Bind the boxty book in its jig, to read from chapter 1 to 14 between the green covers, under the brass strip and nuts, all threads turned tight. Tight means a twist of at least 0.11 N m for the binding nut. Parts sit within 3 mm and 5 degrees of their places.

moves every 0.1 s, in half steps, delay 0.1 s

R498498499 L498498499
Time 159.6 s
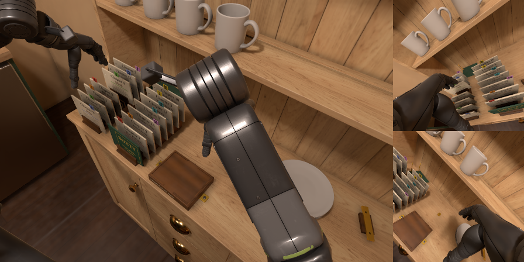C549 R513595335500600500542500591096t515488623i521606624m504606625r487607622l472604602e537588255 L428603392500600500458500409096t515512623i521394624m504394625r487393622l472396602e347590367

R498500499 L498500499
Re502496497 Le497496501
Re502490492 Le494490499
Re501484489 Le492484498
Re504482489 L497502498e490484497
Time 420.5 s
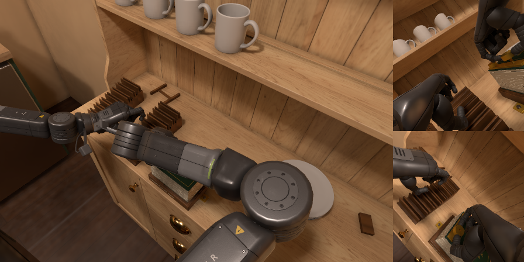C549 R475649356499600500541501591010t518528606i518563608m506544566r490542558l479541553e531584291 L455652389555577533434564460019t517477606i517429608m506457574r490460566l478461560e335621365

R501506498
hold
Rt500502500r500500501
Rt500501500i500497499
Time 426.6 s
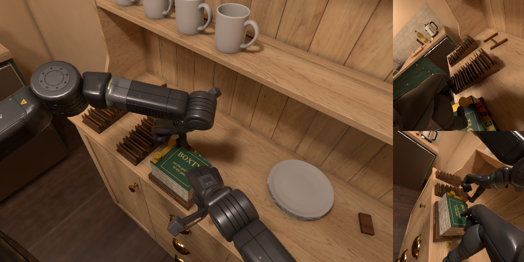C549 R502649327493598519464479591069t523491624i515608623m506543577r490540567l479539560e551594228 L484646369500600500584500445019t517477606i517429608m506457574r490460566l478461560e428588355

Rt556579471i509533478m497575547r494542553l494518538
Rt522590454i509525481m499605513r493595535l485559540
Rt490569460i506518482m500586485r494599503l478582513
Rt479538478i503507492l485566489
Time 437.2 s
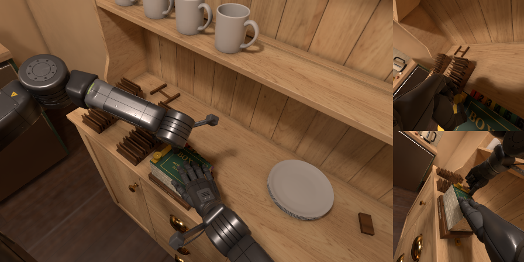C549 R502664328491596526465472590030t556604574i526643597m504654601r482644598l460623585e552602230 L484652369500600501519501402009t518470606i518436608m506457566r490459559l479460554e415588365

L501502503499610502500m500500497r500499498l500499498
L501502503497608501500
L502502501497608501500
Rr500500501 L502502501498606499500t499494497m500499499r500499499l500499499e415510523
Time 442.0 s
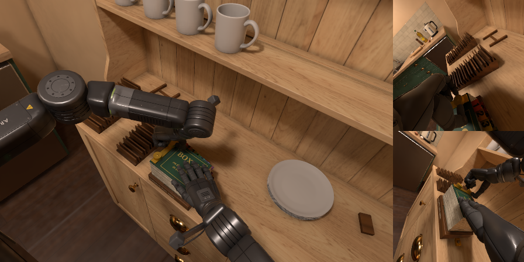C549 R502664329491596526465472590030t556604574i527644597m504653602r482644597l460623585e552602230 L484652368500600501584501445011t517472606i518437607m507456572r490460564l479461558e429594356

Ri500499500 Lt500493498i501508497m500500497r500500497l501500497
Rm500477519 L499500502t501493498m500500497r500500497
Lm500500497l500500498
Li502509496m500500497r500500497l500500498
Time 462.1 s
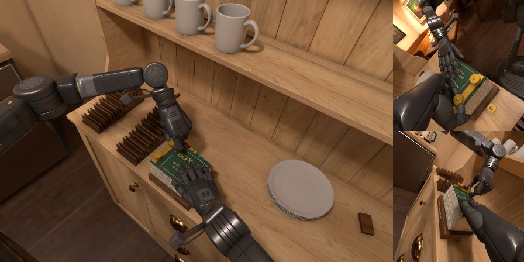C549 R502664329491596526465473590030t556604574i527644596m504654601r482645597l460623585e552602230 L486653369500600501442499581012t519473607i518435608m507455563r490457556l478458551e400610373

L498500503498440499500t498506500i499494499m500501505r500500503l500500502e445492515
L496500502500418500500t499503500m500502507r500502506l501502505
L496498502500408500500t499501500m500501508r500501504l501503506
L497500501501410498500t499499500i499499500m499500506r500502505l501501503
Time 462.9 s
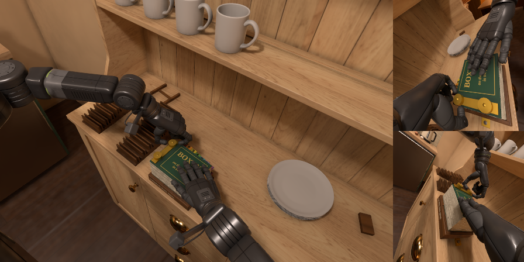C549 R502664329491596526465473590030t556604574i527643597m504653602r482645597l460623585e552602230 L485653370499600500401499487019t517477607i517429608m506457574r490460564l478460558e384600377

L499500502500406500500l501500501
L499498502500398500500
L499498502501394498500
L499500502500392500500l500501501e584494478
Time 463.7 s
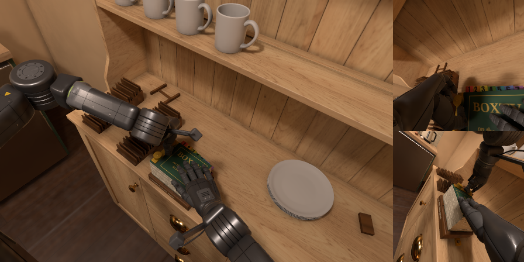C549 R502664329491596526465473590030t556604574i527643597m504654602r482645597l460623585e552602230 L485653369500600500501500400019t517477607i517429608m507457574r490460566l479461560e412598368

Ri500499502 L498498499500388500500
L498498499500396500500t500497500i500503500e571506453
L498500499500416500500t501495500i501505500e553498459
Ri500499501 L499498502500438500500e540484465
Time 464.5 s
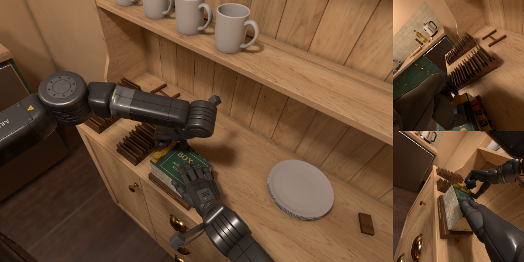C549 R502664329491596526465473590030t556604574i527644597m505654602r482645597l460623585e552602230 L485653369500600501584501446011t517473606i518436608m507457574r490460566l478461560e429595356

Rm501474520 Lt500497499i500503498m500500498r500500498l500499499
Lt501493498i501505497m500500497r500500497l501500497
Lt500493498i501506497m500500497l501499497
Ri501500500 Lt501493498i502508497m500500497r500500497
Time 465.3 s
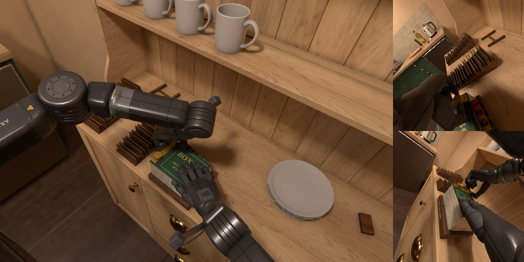C549 R502664329491596526465473590030t556604574i527644596m505653602r482645597l460623585e552602230 L485653369500600501579501438009t518471606i519437608m507457568r490460561l479460555e427594358

Rm501474521 L498500503499592502500t499495498i501507497m500500497r500499497l500499498
Ri499500500 L497500505499604502500i501508497m500500497l500499498
L497500505497608501500t498494497i501508496r500499498l500499498
Ri500499500m500474521 L497502505498608499500m500499498r500499498l500499498
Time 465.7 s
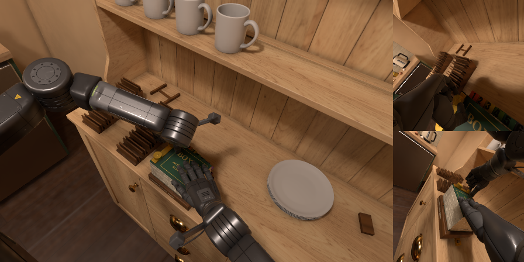C549 R502664329491596526465473590030t556604574i527644596m505653602r482645597l460623585e552601230 L485653369499600500525501403009t520471606i518437608m507457565r490459558l478459553e414589366

L499502506500610500500
Ri500499501 L499502506500608500500e409502536
Ri500499502 L499502506500608500500t497494497m500499499r499499499
Rm501475521 L499502506498604499500e417508524
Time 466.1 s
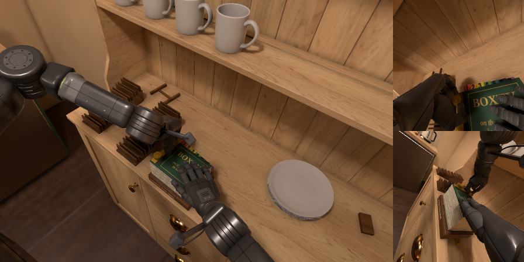C549 R502664329491596526465473590030t556604574i526644596m504654601r482645597l460623585e552602230 L485653369499600500450500414009t520471606i518437608m507456563r490458556l478458551e396590373

L499502506498602499500
L499502506498596499500
Ri501499501 L502500505498586499500
L502500505498580499500
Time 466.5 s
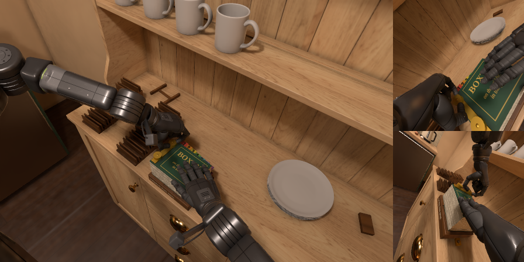C549 R502664329491596526465473590030t556604574i526644597m504654602r482645597l460623585e552602230 L485653369499600500405499468010t520471607i518437608m507455562r490458556l478458551e385593376

L502500505498576499500
L502500505500576500500
L503500506500580500500e523576499
L502500505497590501500
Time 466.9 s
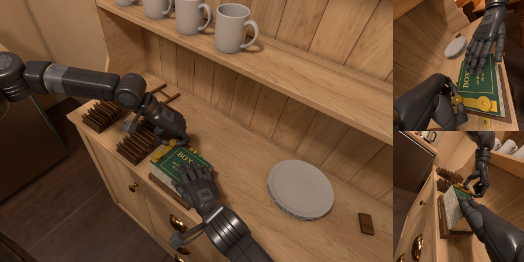C549 R502664329491596526465473590030t556604574i527644597m504654602r482645597l460623585e552602230 L485653369499600502403499522010t520471607i518437608m507455562r490458556l478458551e386602377

L502500505496596500500
L502500504497586501500
Ri500498501 L502500501497566501500t497495497i502507497
L501500503497540501500t499498499i501503499
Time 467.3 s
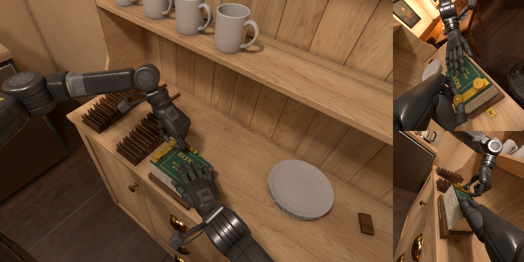C549 R502664329491596526465473590030t556604574i527644597m504654602r482645597l460623585e552602230 L485653369500600501433499574010t520471607i518437608m507455562r490458556l478458551e398610374

Rm501474521 L501500503497518501500t500501500i500499500
Ri500500501
Ri500501500 L499500502499496502500t499502500i499498500
Ri500500501 L499500502500476500500t499503500i499498500
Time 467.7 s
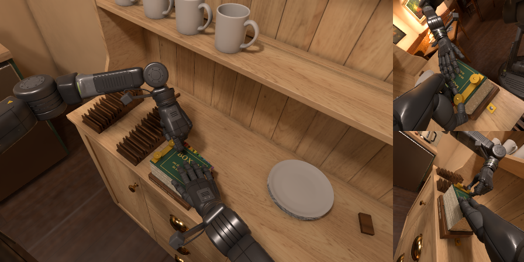C549 R502664329491596526465473590030t556604574i527644596m505654602r482645597l460623585e552602230 L486653369500600501443499582012t520472607i518435608m507455562r490458556l478458551e401610373

Ri500498502 L499500502500454500500t499506501i499495500m500500501r500500501l500500501
L496500502500432500500t498506500i499495500m500501505r500500503l500502504
Ri500498502 L496500502500414500500t498503500m500502507r500501504l500501503e431470516
L496498502499408497500t498500499m500502508r500502507l501502505
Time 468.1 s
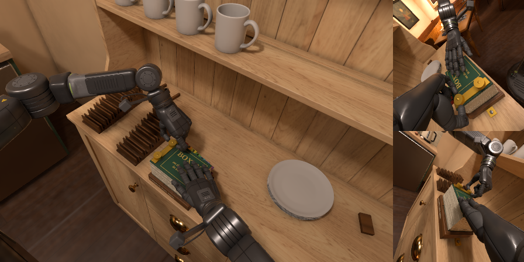C549 R502664329491596526465473590030t556604574i527643597m505654602r482645597l460623585e552602230 L486653370499600501417499556020t518478607i517430608m507456565r490458558l478459553e390608376

L497498501499412497500m500500506r500500504l500500503e457450508
Rm500474520 L497500501498418499500m500500505r500500504l500500503
L499498502498418499500r500500502l500500502e493482501
L500498500498418499500r500500502e507520499
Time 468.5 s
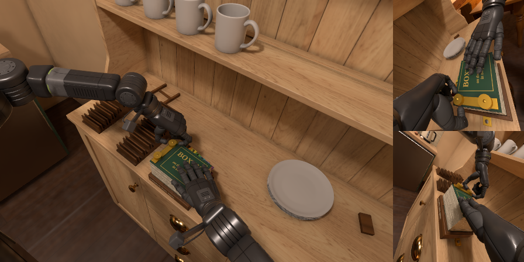C549 R502664329491596526465472590029t556604574i527643597m504653602r482645597l460623585e552602230 L485653370499600501400499497019t517477607i517429608m507457573r490459563l478460557e384600377

L499500502500414500500r500500502l501500501e520550497
Ri500499502 L498500503500402500500r500501501l501500501e541546493
L499498502501398498500r500501501
L500498500503410499500
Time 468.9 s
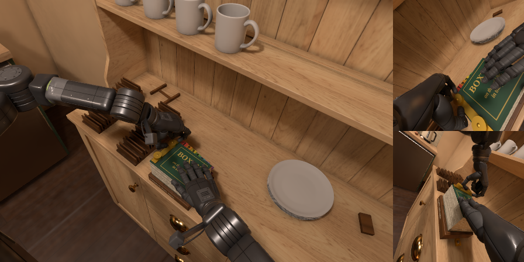C549 R502664329491596526465473590029t556604574i527643597m504653602r482645598l460623585e552601230 L485653370500600500422500437019t517477606i517429608m507457574r490459566l478460559e391608376

Ri500498502 L499500502502434501500l500501501
Ri500497503 L499502502499466502500
Ri500498502m501475520 L497500501499488502500
Ri500499500
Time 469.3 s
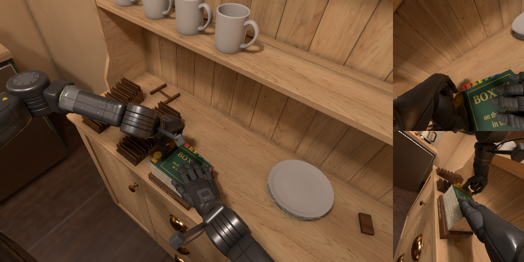C549 R502664329491596526465472590029t556604574i527643598m504653602r482645598l460623585e552601230 L485653370500600500452500412019t517477606i517429608m507457574r490460566l478461560e397608374

Ri500499501
Ri500499501 L499500502
L499498502
Rm500476520 L499494502
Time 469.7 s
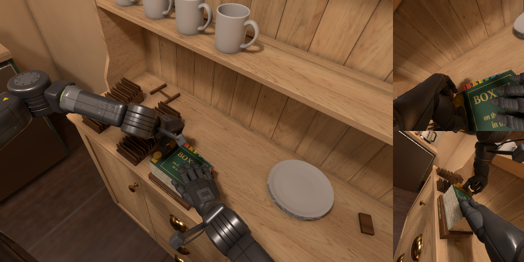C549 R502664329491596526465473590029t556604574i527643597m504653602r482645598l460623585e552601230 L485653370500600500452500412019t517477606i517429608m507457574r490460566l478461560e398608374

L499488502e499486502
L497484501500498500500
L497478498500490500500
L494476494500480500500
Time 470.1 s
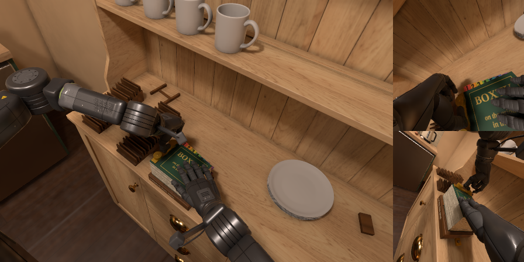C549 R502664329491596526465473590030t556604574i527644597m504654602r482645597l460623585e552602230 L484649369500600500454500411019t517477606i517429608m507457574r490460566l478461560e398605374

L491486492500470500500
Rm501475521 L490494490500464500500
L490496490500460500500e532488488
L490498490500460500500e533468486
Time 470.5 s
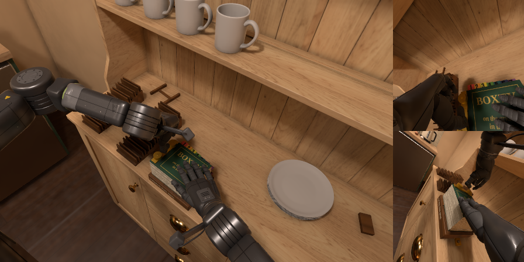C549 R502664329491596526465473590030t556604574i527644597m504654602r482645597l460623585e552602230 L483648367500600500477500403019t517477606i517429608m507457574r490460566l478461560e404604372

L490498490500460500500e531454485
L488498489500460500500e527450485
L488496489500462500500e529450482
Rm500475520 L488496489500462500500e527450481
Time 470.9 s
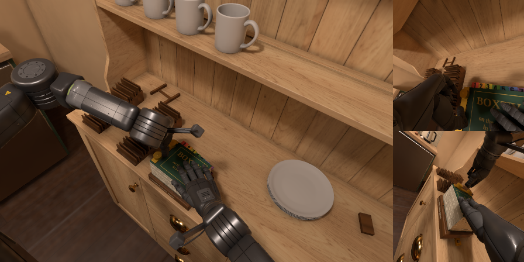C549 R502664329491596526465473590030t556604574i527644597m504654602r482645597l460623585e552601230 L481647365500600501505501400019t517477606i517429608m507457574r490460566l478461560e409594369

L490498490500462500500e529454477
L490500490500460500500e527458476
L490496490500460500500e526454474
L488500489499462502500e527458472
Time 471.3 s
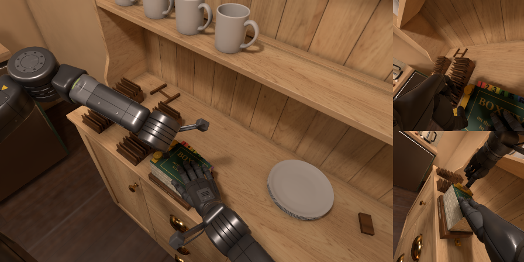C549 R502664329491596526465472590030t556604574i527643597m504653602r482645597l460623585e552602230 L479647362500600501533501406019t517477606i517429608m507457574r490460566l478461560e415585364

Rm501475520 L490494490500462500500e526458471
L490498490498462499500e524470474
L488498489498460499500e520486481
L488498489500462500500e516510493
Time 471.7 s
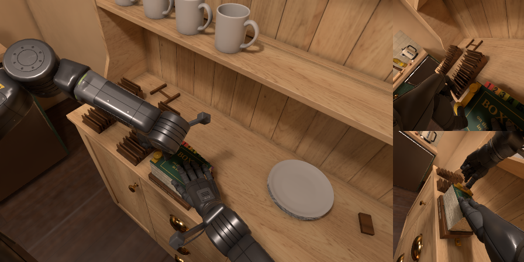C549 R502664329491596526465473590030t556604574i527643597m504653602r482645597l460623585e552602230 L476647359500600500558500419019t517477606i517429608m507457574r490460566l478461560e419578359

L492498491500466500500e512530502
L493498492499470502500e509534505
L492498493499476502500e508524502
L493500496500482500500e505520503
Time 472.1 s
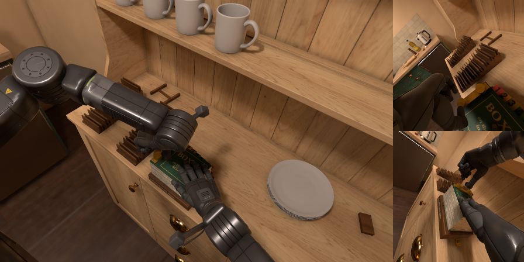C549 R502664329491596526465473590029t556604574i527643597m504653602r482645598l460623585e552602230 L475646357499600500575501434019t517477606i517429608m507457574r490460566l478461560e421583360

L497500498500488500500
hold
Rm501476520
hold
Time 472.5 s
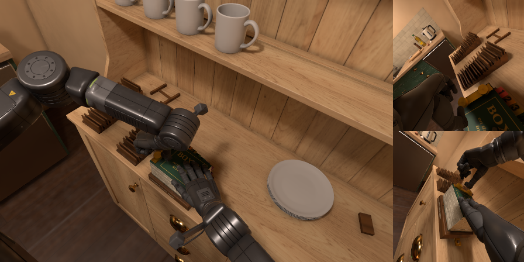C549 R502664329491596526465473590030t556604574i527643597m505654602r482645597l460623585e552601230 L475646357499600500578501438019t517477606i517429608m507457574r490460566l478461560e422585360

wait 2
R499520497
R498520499
hold
Ri500499502
Rm500476520
hold
Ri500496504
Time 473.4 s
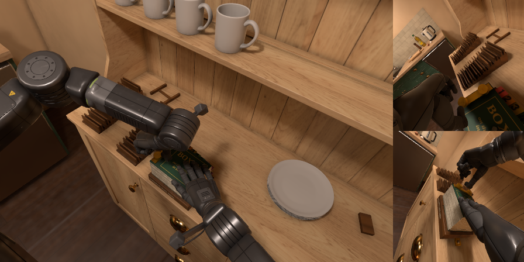C549 R502664329491596526465473590030t556604574i527644597m505653602r482645597l460623585e552601230 L475646357499600500578501438019t517477606i517429608m507457574r490460566l478461560e421585360

Ri500496505 L499502502
Ri500496504 L497512501
Ri500498502m500476519 L497524501498502499500
L496530502
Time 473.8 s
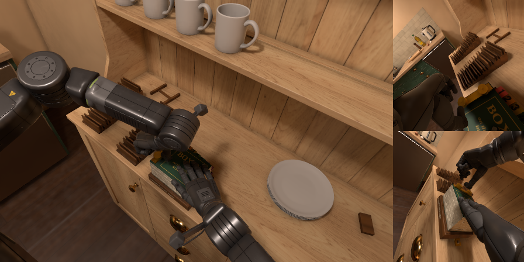C549 R502664329491596526465472590029t556604574i527643598m504653603r482645598l460623585e552601230 L474648356499600500578501437019t517477606i517429608m507457574r490460566l478461560e421587361

Ri500500499 L498528503t500497500i500504500
L499516502t501495500i501505500
Li501505500
Ri500499501m500477519 Li501505500
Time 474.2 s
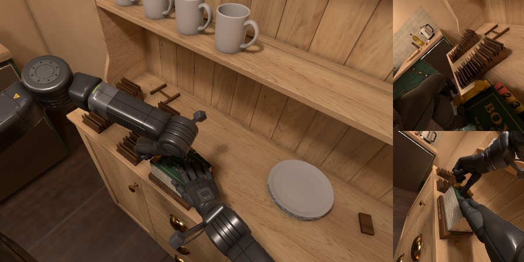C549 R502664329491596526465472590029t556604574i527643597m504653602r482645598l460623585e552601230 L474652357500600500578500437014t517474606i517433608m507457574r490460566l478461560e422589361

L499500502t500498500i500505500
Ri500498502m500477519 Lt499503500i500505500
Lt499501499i500501499
Lt500497498i501504497m500500498r500500498l501499498
Ri500498502 Lt500493497i501506496m500500497r500500497
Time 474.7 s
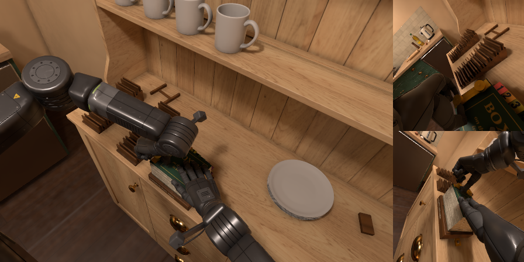C549 R502664329491596526465473590029t556604574i527643597m504653602r482645598l460623585e552601230 L474652357500600500578500437012t517474606i518437608m507457574r490460566l478461560e422589361

Lt501493498i501507497m500500497l501499497
Ri500498503 L499498502501504498500t501493498i502508497m500500497r500500497
L498500503501522498500m500500497r500500497l501500498e493482501
L498500503500546500500m500500497l500500498
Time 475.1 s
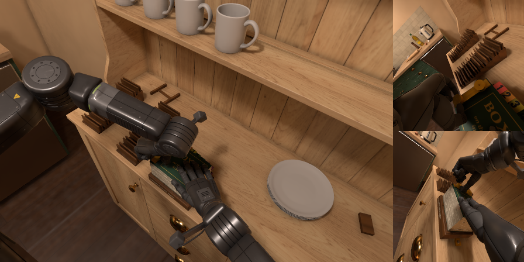C549 R502664329491596526465473590029t556604574i527643597m504653602r482645598l460623585e552601230 L474652356500600500576500435009t517471606i518437608m507457570r490460562l479460557e421587361

Ri500500501 L497500505500574500500i501509496m500500497r500500497l500500498e470472513
Rm500478519 L499500506500594500500
L499500506500602500500m500500497r500499497l500499498e442472525
L499502506500602500500
